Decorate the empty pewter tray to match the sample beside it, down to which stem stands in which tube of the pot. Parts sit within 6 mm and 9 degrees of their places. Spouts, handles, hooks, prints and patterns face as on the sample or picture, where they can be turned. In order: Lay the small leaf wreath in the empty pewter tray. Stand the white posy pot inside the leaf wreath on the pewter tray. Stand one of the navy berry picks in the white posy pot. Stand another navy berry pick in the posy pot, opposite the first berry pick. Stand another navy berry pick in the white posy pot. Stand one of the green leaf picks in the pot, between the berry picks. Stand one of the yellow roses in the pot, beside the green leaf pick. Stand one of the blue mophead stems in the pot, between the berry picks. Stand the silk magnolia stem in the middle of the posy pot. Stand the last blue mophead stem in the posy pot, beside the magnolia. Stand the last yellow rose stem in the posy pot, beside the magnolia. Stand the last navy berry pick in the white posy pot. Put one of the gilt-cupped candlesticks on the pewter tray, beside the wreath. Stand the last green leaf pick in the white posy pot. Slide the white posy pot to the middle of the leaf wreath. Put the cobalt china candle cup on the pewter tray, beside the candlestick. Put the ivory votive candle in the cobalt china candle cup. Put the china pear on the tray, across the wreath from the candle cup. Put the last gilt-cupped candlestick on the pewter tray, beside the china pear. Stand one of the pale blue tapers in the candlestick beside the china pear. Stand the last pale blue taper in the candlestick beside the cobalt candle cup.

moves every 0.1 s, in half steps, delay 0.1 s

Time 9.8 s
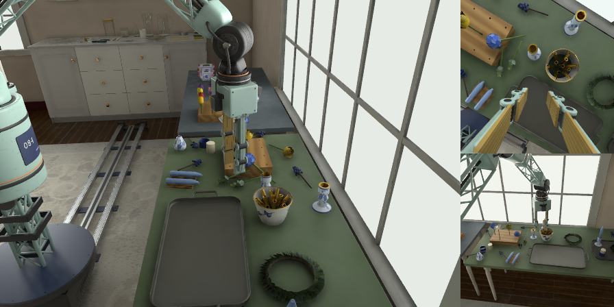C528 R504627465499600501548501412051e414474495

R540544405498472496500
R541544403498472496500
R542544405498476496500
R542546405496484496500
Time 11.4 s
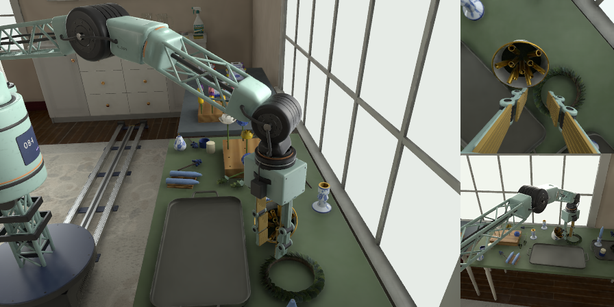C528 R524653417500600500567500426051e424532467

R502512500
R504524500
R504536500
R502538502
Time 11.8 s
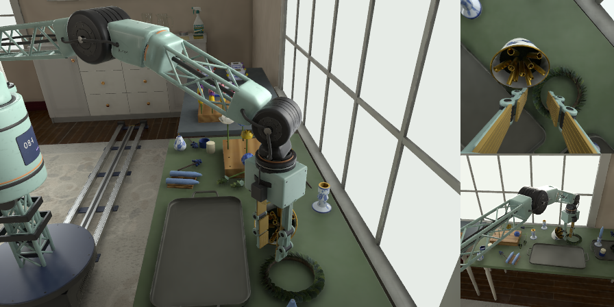C528 R525657417500600500567500426051e425536467

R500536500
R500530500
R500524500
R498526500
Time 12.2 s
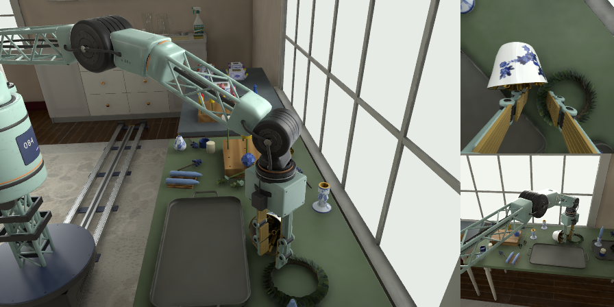C528 R525662416501600499567499426051e425539467

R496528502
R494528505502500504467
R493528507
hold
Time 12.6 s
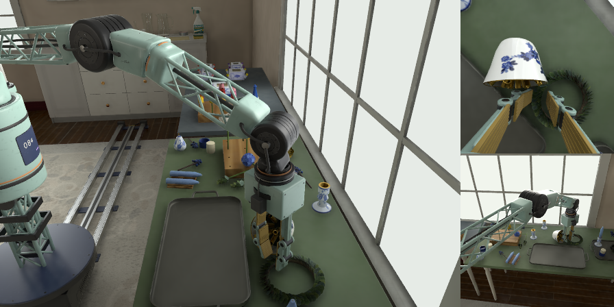C528 R525665416501600500567499425046e425540467

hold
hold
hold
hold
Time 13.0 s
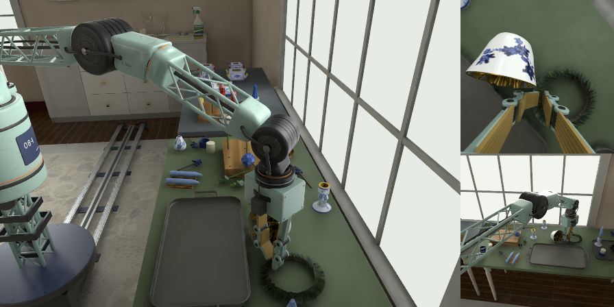C528 R525666417501600500567499426014e426541467

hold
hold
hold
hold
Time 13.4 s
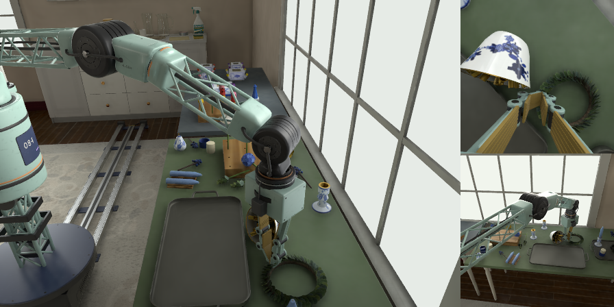C528 R525666417500600500567500426015e426542467

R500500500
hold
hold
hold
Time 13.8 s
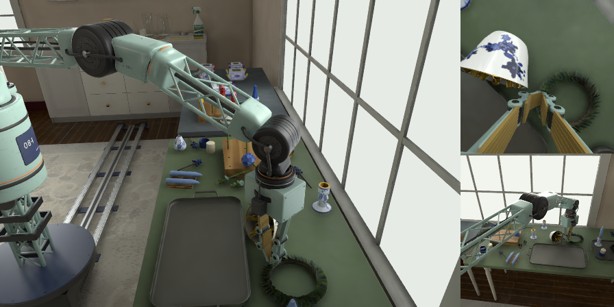C528 R525665417500600500567500426015e426542467

hold
R500492500
R502482498
R502468496
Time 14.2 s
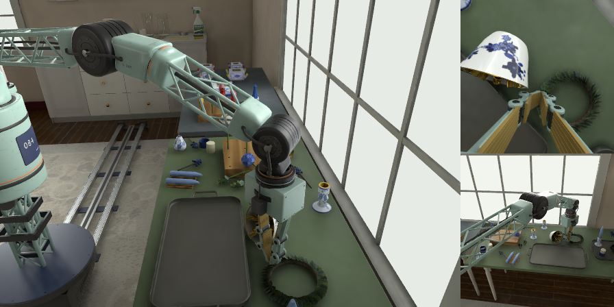C528 R525664417500600500567500426017e425540467

R503460494
R505452489
R508450483
R509450477
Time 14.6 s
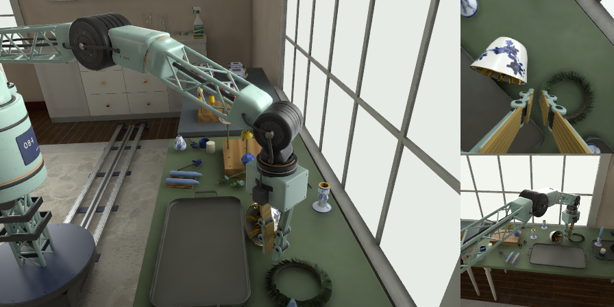C528 R526655415500600500567500426019e425538466

R509454477500500500532
R510464479
R508474483
R507486487
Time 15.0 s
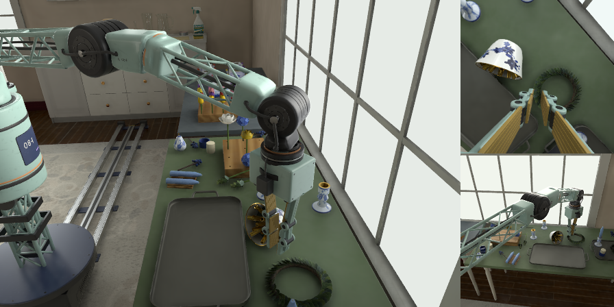C528 R528646410500600500567500425031e424543465

R503494494
R502500498
hold
hold
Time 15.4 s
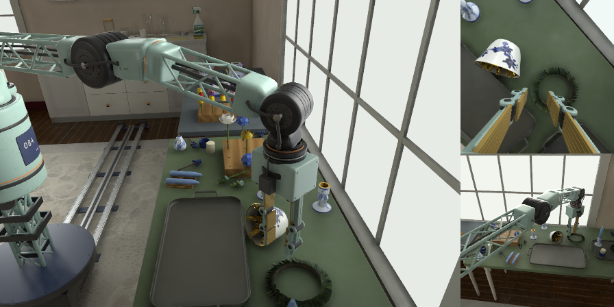C528 R529645409500600500567500425051e425548464

hold
R494510501507504495500
R488516501515508488500
R486518500518510482500
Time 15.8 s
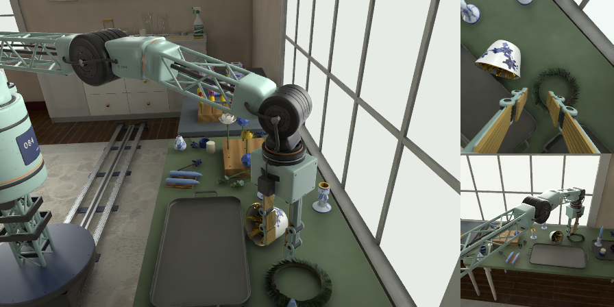C528 R527647409503600504565501424051e423542462

R492520503518512478500
R498522504516512478500
R500522502512510479500
R500516500506506485500
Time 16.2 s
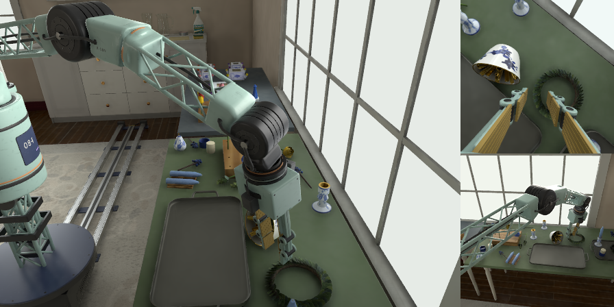C528 R527652410518597514559500419051e417528456

R498510500
hold
R500500500
hold
hold
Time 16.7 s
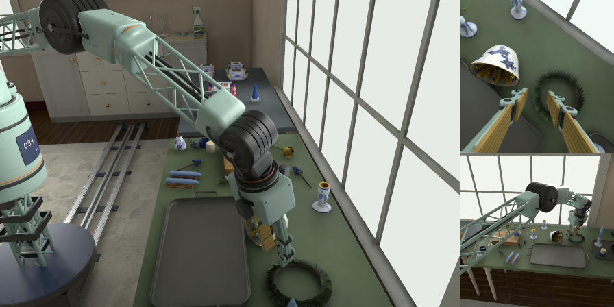C528 R527653410521597515558500419051e416526456

R504512502502500500500
R508524501
R508534501
R504534504
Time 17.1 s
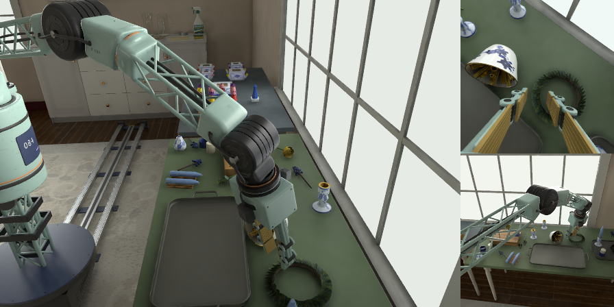C528 R528657410521597516558501419051e417531455

R504532504
R504530502
R502524502
R502520502
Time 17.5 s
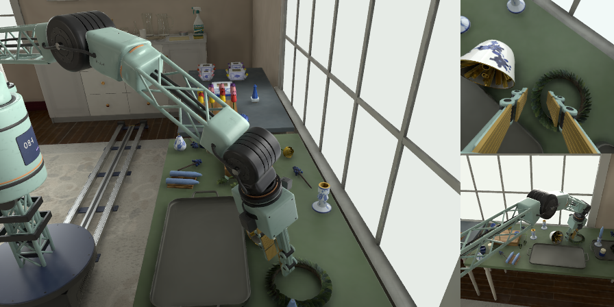C528 R529663411521597516558501419051e418536455

R502512502
R502508500
hold
hold
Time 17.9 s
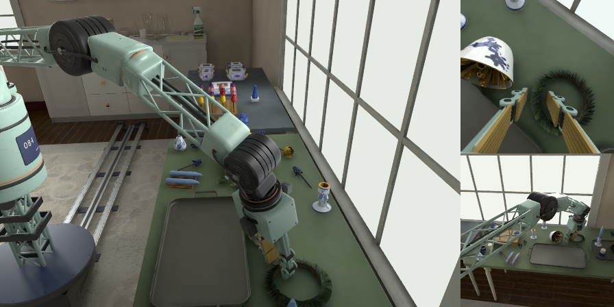C528 R529665411521596515558500419051e418538455

R500500500500500500468
hold
hold
hold
hold
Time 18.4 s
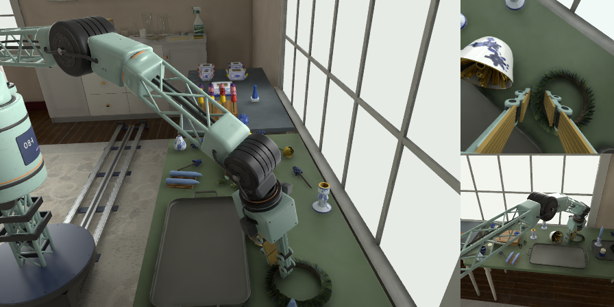C528 R529665411521597516558500419030e418538455

hold
hold
hold
R500488500
R498476500
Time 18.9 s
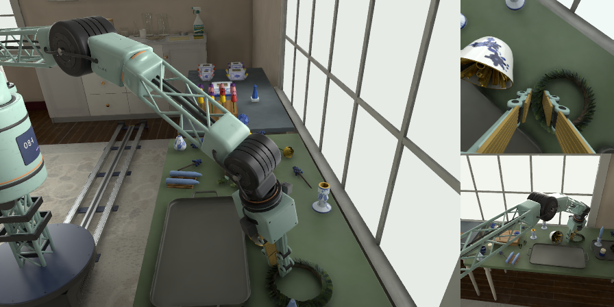C528 R529665411521596516558500419029e418537455

R488466501
R476464503
R456466505
R438464507
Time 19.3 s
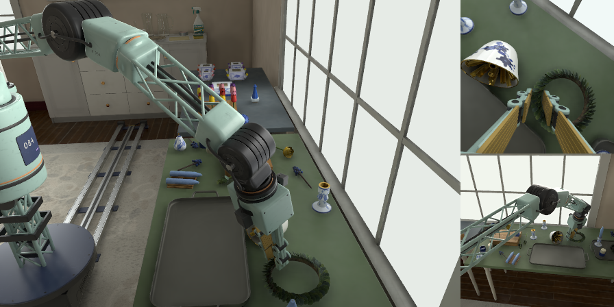C528 R524658412522596515558499418029e416524455

R419466513
R408468521
R403476533502500504500
R406486545503502506500
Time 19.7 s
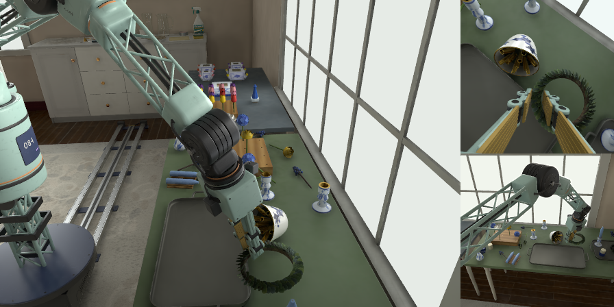C528 R506652415524596514557498418029e408499456

R412498558
R419504566501502506500
R423510571501502506500
R426512573503502506500
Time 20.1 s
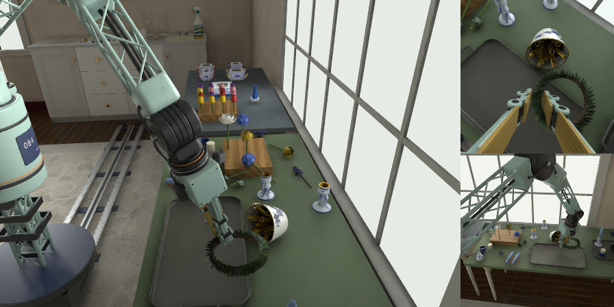C528 R488652428524596513555498416029e402483460

R428514573
R432516572502502504500
R441516565
R452520554502500504500
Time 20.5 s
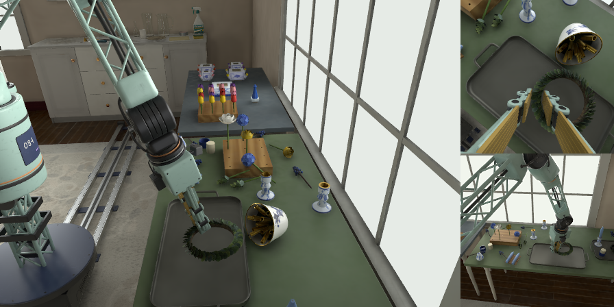C528 R474655442524596512553498415029e400474466

R466524538
R480526522
R491520511
R498512504
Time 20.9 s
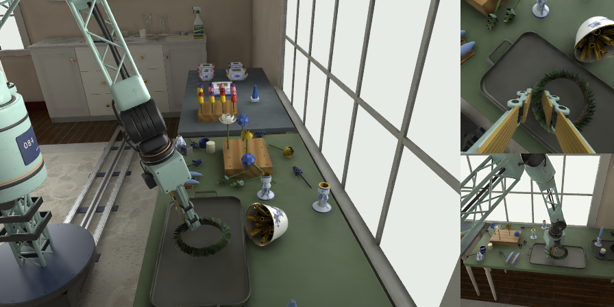C528 R468660448522597514554500416029e401475466

hold
hold
hold
R502510500
R504518502
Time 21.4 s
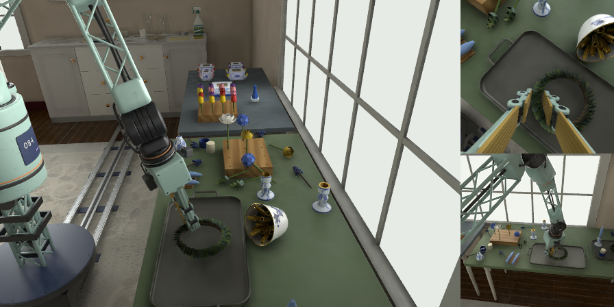C528 R469660448522597514554500416029e402476466

R504520502500502500500
R500512500
R500506500
R500502500500500500518
